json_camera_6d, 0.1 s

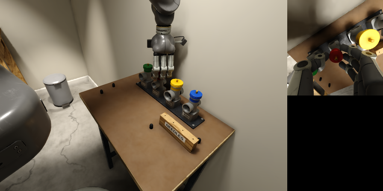R 81 -111 677, 1 80 60, 7 60 -80, 39, tips 0 -29 176, 30 23 177, 0 32 179, -30 24 177. Camera 458, 3 -79 -61
{"arm": {"position": [0.081, -0.111, 0.677], "rotation": [0.997, -0.053, 0.048, 0.070, 0.597, -0.799], "gripper": 0.039, "thumb": [0.000, -0.029, 0.176], "index": [0.030, 0.023, 0.177], "middle": [0.000, 0.032, 0.179], "ring": [-0.030, 0.024, 0.177]}}

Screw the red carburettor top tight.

{"arm": {"position": [0.082, -0.109, 0.675], "rotation": [0.857, -0.327, 0.398, 0.515, 0.522, -0.680], "gripper": 0.045, "thumb": [0.000, -0.033, 0.176], "index": [0.030, 0.027, 0.177], "middle": [0.000, 0.036, 0.179], "ring": [-0.030, 0.028, 0.177]}}
